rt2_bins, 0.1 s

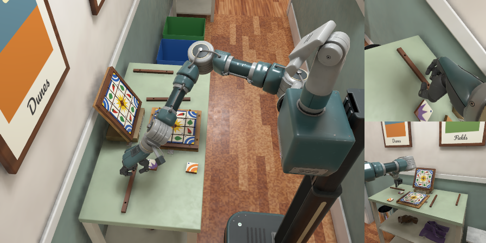R 600 32 47, -1 1 -100, 94 34 0, 12, tips 17 28 106, 18 66 108, 6 43 74, -10 40 66, -22 39 59. Base. Camera 357 698 1105, 7 -67 -74, -100 -9 0

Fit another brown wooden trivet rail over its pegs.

0 132 134 125 127 128 114 222 128 128 128 128 128 128 128 128 128 128 128 128 128 128 128 128 128 128
